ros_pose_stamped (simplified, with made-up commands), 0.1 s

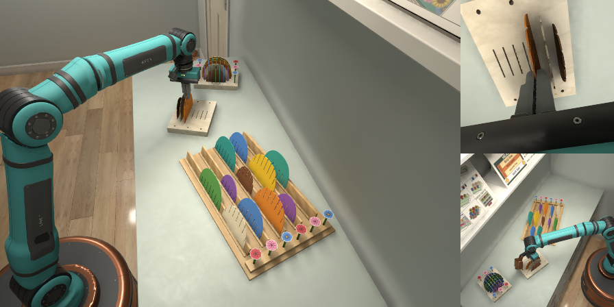R 553 595 116, 0 0 -100, -97 23 0, 1. Base. Camera 636 -415 792, 7 70 -71, 100 -8 2
pose: {position: {x: 0.5532, y: 0.5949, z: 0.1165}, orientation: {x: 0.621, y: -0.784, z: 0.002, w: 0.000}}
gripper: {position: 0.0011}
base: {forward: 0.0000, left: 0.0000, turn_left: 0.000}

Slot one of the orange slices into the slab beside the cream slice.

pose: {position: {x: 0.5537, y: 0.5945, z: 0.1149}, orientation: {x: 0.621, y: -0.784, z: 0.002, w: 0.001}}
gripper: {position: 0.0161}
